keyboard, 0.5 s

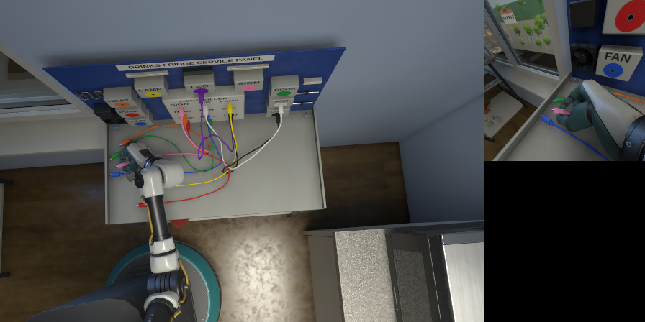R -379 1237 213, -65 73 -21, -31 0 95, 3, tips 16 33 124, 16 57 126, 6 44 65, -10 42 57, -22 42 52. Base. Camera 1270, 0 98 18, 100 0 0

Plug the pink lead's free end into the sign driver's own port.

> d44 r55 s11 e12 l8 x3 thumb 1 2 -1
